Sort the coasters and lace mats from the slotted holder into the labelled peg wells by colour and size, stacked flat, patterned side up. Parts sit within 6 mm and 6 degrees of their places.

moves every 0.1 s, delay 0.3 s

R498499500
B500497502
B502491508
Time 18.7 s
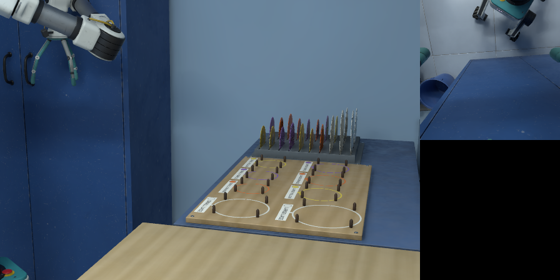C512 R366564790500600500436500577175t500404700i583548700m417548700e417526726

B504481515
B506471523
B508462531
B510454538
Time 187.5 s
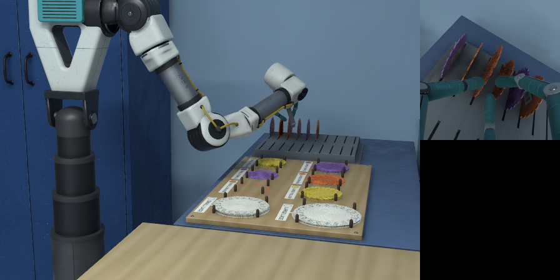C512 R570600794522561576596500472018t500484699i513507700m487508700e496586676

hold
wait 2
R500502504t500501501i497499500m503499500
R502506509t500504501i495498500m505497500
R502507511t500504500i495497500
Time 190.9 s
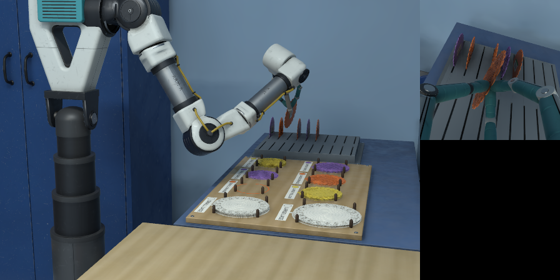C512 R567583765523562575587522455000t500493699i504503699m496503699e493587663

R504495433504516518500e488500479
R506497433504516519500e490499480
R507500433504516519500e492497481
R507502433504516519500e493496481
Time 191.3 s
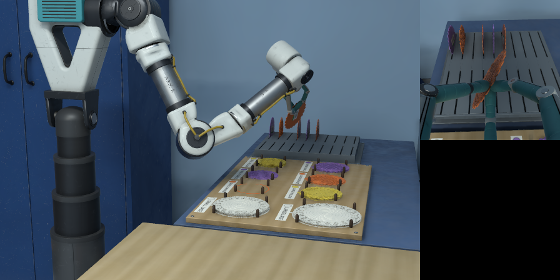C512 R568581742523563574570542443000t500493699i504503699m496503699e487587655

R508504433504516519500e495495481
R508505433504516518500e496493478
R509508434504515518500e495487466
R510510434504515518500e496484465
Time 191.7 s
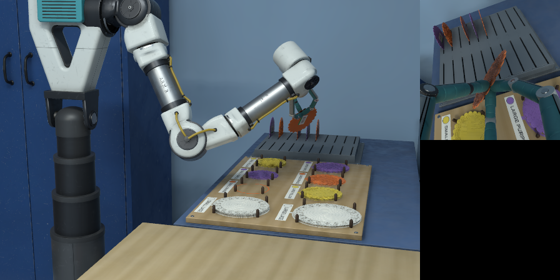C512 R571581719523564573547559434000t500493699i504503699m496503699e484587648

R510512435504516518500e498485469
R511516436504516519500e497484470
R511520438504516519500e497482468
R512527441504515517500
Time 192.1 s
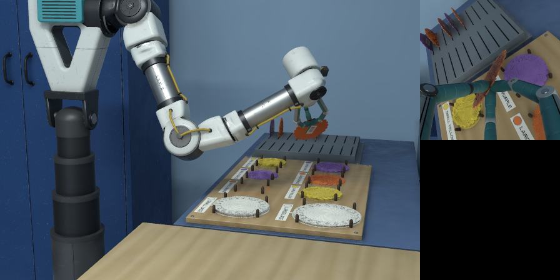C512 R574584696522565573521570431000t500493699i504503699m496503699e481584639

R511535445503514515500
R509543459502511511500
R506549476501507507500
R502551491e498507509
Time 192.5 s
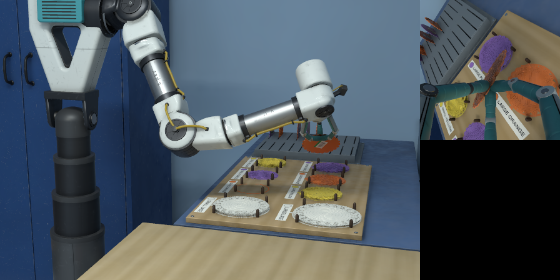C512 R578592675521566572493575434000t500493699i504503699m496503699e480578628

R500547500e499509512
R500538503t500507497i491494496m509494496e500507512
R500528504499500500500t500499500i500499500m500499500e502504508
R500517503i501500500m499500500
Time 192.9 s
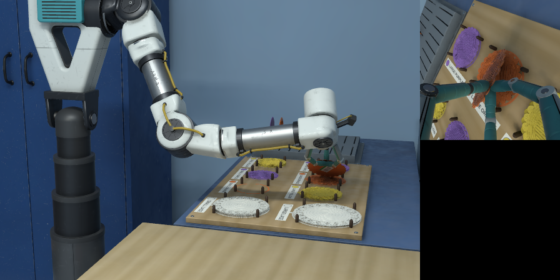C512 R581609666521566572481575436000t500493699i504503699m496503699e478578627

R499508503t500498500i501500499
R499502502t500498500i502500499m499500499
Rt500498500m498500499
Rt500494501i507503500m493503500
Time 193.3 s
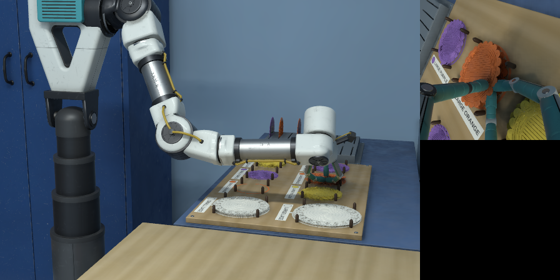C512 R581618667521566572481575436003t500491699i506505700m494505700e477580630

Rt500493500i508503500m492503500
Rt500495501m495502501
Rt500500501i502500500
Rt500502500i499499500
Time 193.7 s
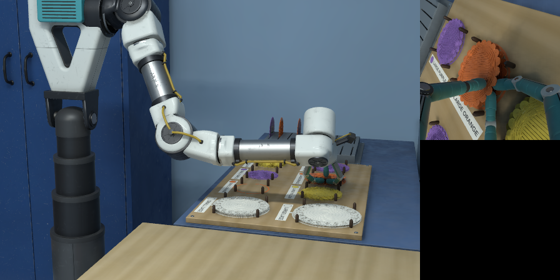C512 R581619667521567572481575436013t500486699i510507699m490507699e477581630

R500499502m500499500
hold
hold
hold
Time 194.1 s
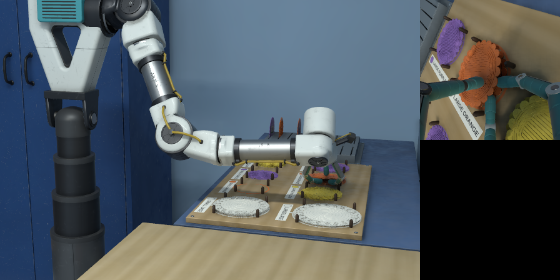C512 R581619667521567572481574436019t500484700i514508699m486508700e477581630

hold
R497498494
R495497486
R493494480
R493491482
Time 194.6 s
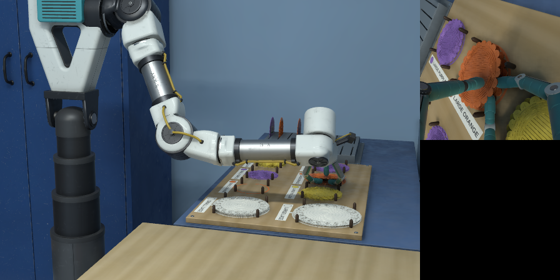C512 R581619668521567572481574436018t500485699i513508699m486508700e477581631

R498487497500501501500i501503501
R503484517501502502500e509501506
R508479538502506506500e514505515
R510477551504509511500e517507520
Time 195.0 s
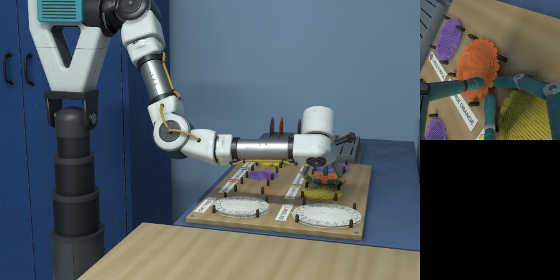C512 R579617662521567571481574436017t500485699i512507699m486508700e476579628

R511477557505513515500e519506523
R510479559506514516500e519506525
R509482560506515517500e518507527
R508484560506515517500e518507528
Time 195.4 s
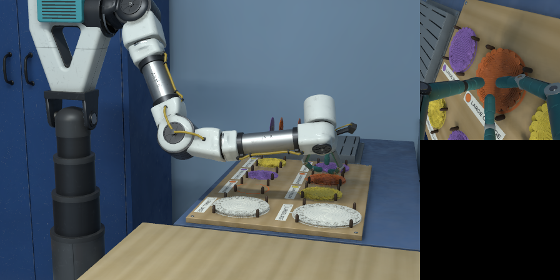C512 R582611674520566572471574440018t500485699i513508700m486508700e478580631

R507486561506515517500e518507530
R507488561506515517500e517506532
R506489561506515517500e517506534
R506490561506515517500e516506535
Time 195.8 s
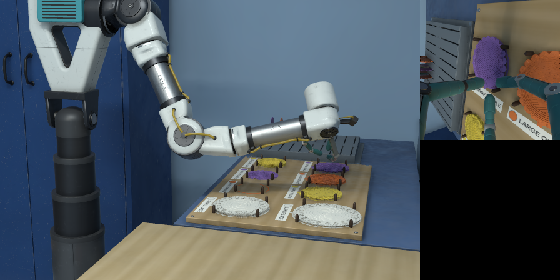C512 R585605694520566573446569452018t500485699i513508700m486508700e484583639

R505492561506515517500e515505536
R505493562506515517500e514504538
R504494562506515517500e512504539
R504495562507515517500e511503541
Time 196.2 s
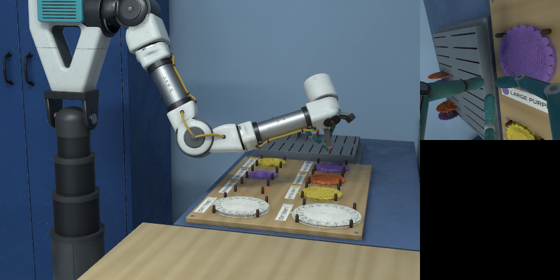C512 R588602714520565574426559468018t500485699i513508700m486508700e488586650

R504496561507515517500e510502542
R503497561506515517500e509501543
R503498561506515517500e508500544
R502498561506516517500e506499545
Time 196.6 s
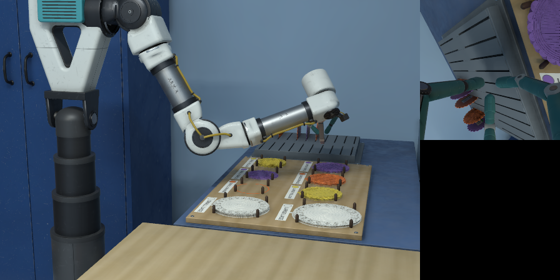C512 R590600736520563575411544486018t500485699i513508700m486508700e492587663

R503499561506516517500e505497546
R502500561506515517500e504495546
R503502561506515516500e503494546
R502504560506514515500e502492545
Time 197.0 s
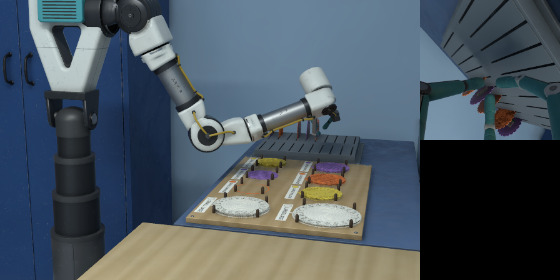C512 R591600757520562576403525505018t500485699i513508700m486508700e494588678

R502504556504511512500e503491540
R502505548503508508500e504491534
R502506535
R502507523
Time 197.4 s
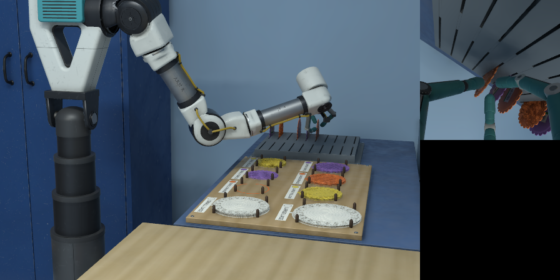C512 R592602778521561576403506523018t500485699i513508700m486508700e495586694

R501504511
hold
hold
hold
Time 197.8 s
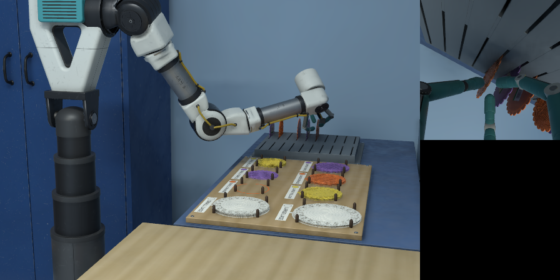C512 R594604790522561576404500528018t500485699i513508700m486508700e496584703

hold
hold
R499498498
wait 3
R500502504t500502500i497498500m503499500
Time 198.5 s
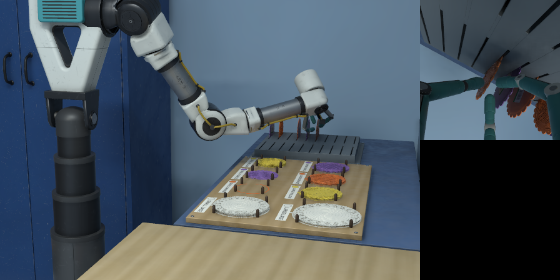C512 R594605790522561576404500528018t500485699i513508700m486508700e495584704

R501506508t500504500i495497500m505498500
R502507510t500504500i495497500m505498500
R501505508t500504500i495497500m504497500
Rt500504500i495497500m504497500
Rt500504500i495497500m504497500
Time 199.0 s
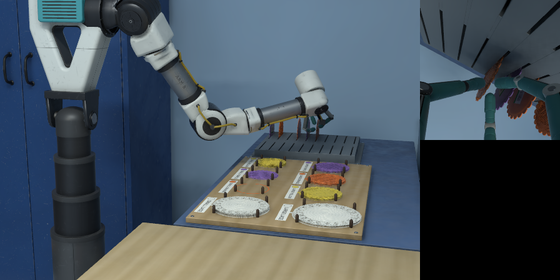C512 R594606791522561576404500528013t500487699i511507700m489507700e496584704

R499498500t500499500i496497500m505497500
Rt500502499i496497498m504498498
Rt500507497i491494495m508495495
R499498499t500512496i486492493m513493493
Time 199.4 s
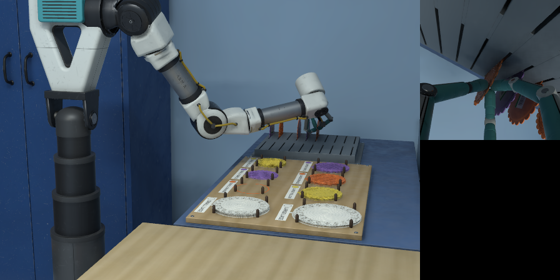C512 R595607793522561576404500528003t500491700i505504700m493504700e496583705

R498494497
R497487494
R495473487m512493495e504498497
R494462482e505498495
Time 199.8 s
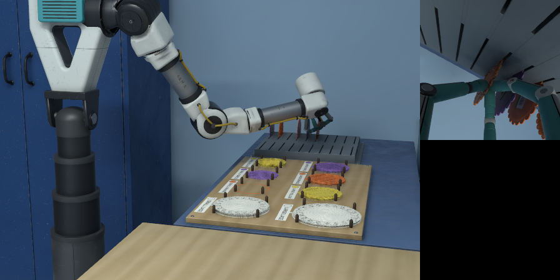C512 R595607794522561576404500528000t500491699i504503699m495503699e496583705

R494467485
R496480491t500509497
hold
hold
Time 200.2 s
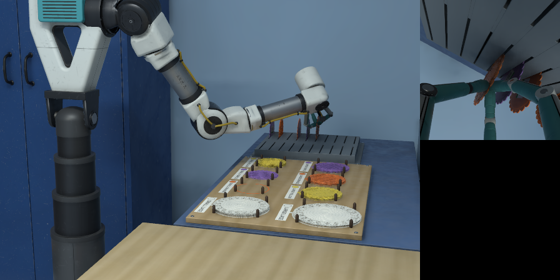C512 R594601790523561576404500528000t500492699i504503699m495503699e496583704

hold
R494493488500499500500t500511496i485491493m514492494
R490488475500498499500t500514495i482489491m517490492
R485482457498496495500m518490492e497508473
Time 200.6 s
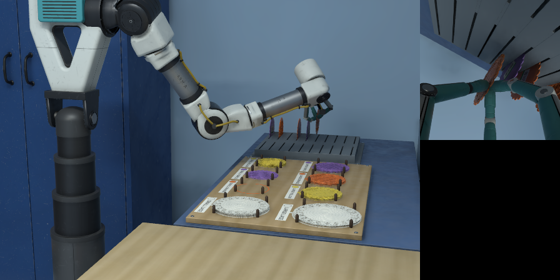C512 R593596788522561576404500528000t500492699i504503699m495503699e497583703

R480479446497493491500e495510465
R477479440496489488500e494510459
R474481438495487486500e493509454
R473484438495486485500e492508452
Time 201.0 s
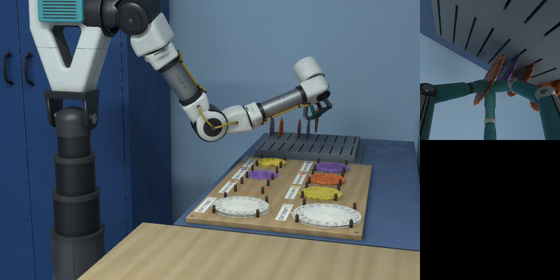C512 R591593781522561576404502526000t500492699i504503699m495503699e496585699

R472486438495486485500e489507451
R471489437495486485500e487505452
R471491437495486485500e485504453
R470492437494486485500e482502453
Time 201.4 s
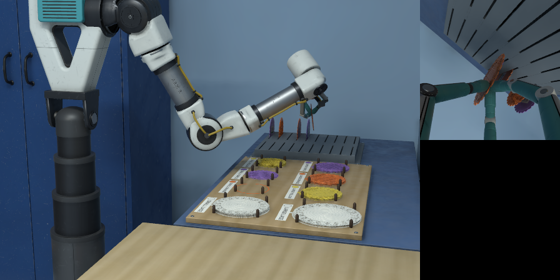C512 R583587761522562576403518513000t500492699i504503699m496503699e493589684

R469494438494486485500e480501454
R469495438494486485500e477499452
R468497438495486485500e474494441
R468498438495486485500e470491440
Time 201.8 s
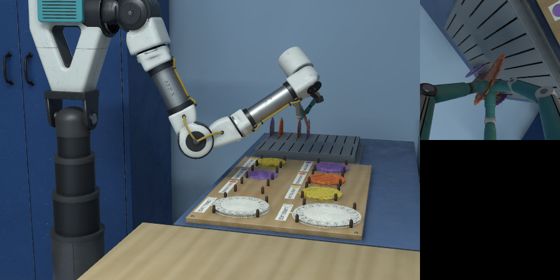C512 R574584740521562575407536496000t500492699i504503699m496503699e487591668

R468499437495486485500e468491447
R467501438495486485500e463488449
R467503439495486485500e460484448
R467504439494486485500e458483453
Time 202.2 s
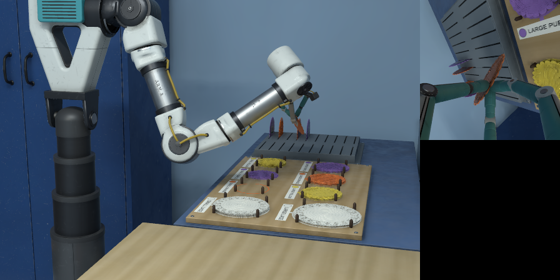C512 R563584718521564574417551479000t500492699i504503699m496503699e477590649

R468505439494486485500e458486464
R468507440495486485500e458489474
R467510441495486485500e457488477
R467512442495486485500e453480471
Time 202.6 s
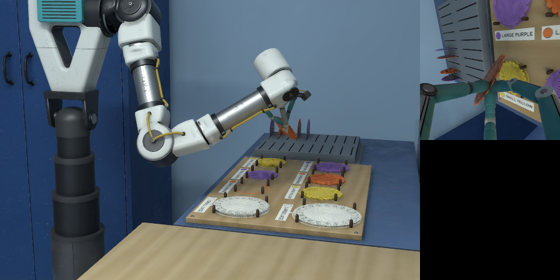C512 R552585697520565574432563463000t500492699i504503699m496503699e463586632

R466514442494486485500e453478473
R467517443494486485500
R468521444494487485500
R470528448495488487500
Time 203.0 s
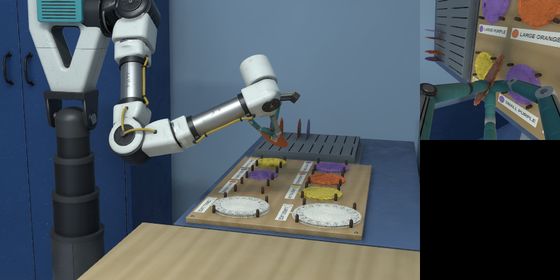C512 R542588677520565573451571450000t500492699i504503699m496503699e447581623

R472535453496490489500e471495502
R480542468497493493500e481502508
R488545483498496496500
R495544496
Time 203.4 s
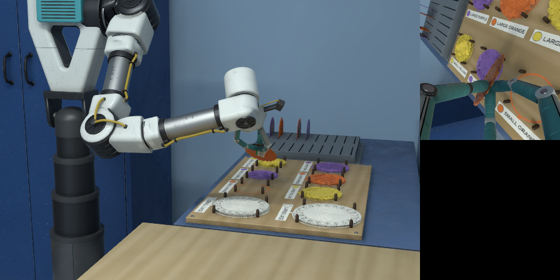C512 R531595657521567572472574439000t500492699i504503699m496503699e432575618

R498540501t500510496i486491493m513492494
R499530503t500503499i495497498m505497498
R500521503t500499500i501500500m499500500
R500511503t500499500i501500500m499500500
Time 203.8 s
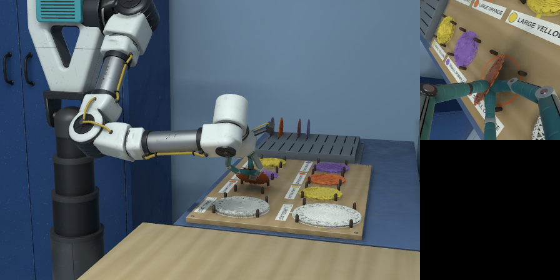C512 R526610648520567572481575436000t500492699i504503699m496503699e426576621

Rt500498500i501500499m499500499
Rt500498500i502500499m498500499
Rt500495500i506503499m494502499
Rt500493500i509504500m492503500
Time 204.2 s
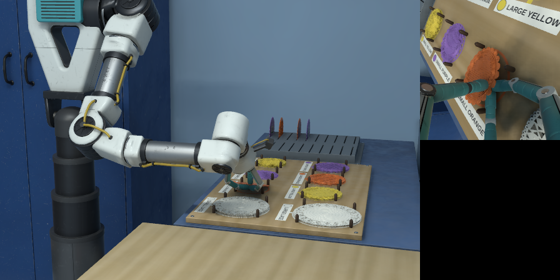C512 R526619649520567572481574436003t500490699i505505700m494505700e425578623

Rt500495501m495503501
Rt500499501i503501501
Rt500502500i500499500
R500499502t500502500i499499500
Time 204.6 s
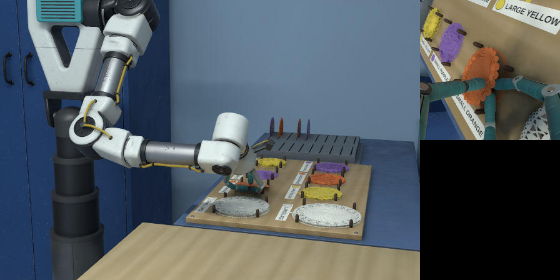C512 R526619649520567571481574436015t500485699i511507699m488507699e425578623

hold
hold
R500499502
hold
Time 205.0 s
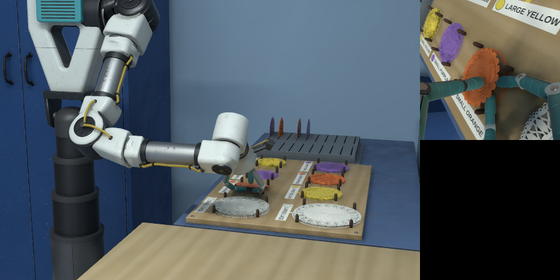C512 R526619649520567571481574436019t500484699i514508700m486508700e425578623

hold
R497498494
R495497486e501498497
R493495480
R494492483
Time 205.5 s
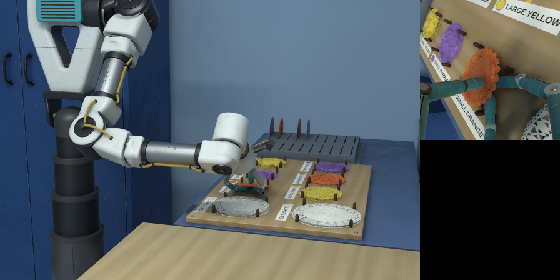C512 R526619649520567571481574436018t500485700i514508700m486508700e425578623

R499488500500499499500
R506484520500498497500
R513481542499495494500e509509508
R518479556497492491500e514513512
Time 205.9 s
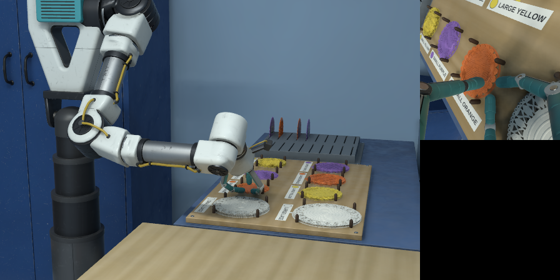C512 R524618643520567571481574436018t500485700i514508700m486508700e425577622

R521479564497489487500e519515514
R523480566496487485500e522515513
R524482566497486484500e526515514
R524484566496486483500e530515515
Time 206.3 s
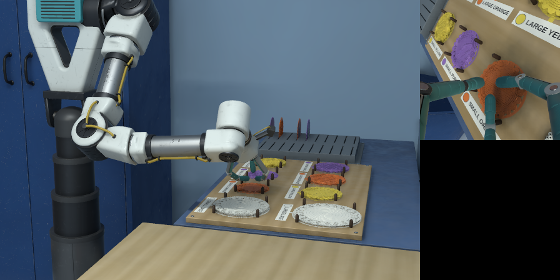C512 R529612657521567571491574433018t500485700i514508700m486508700e427579623

R525486566497486483500e532515516
R525487567497486483500e535514517
R527489567497486483500e538513517
R527490566496486483500e540512519
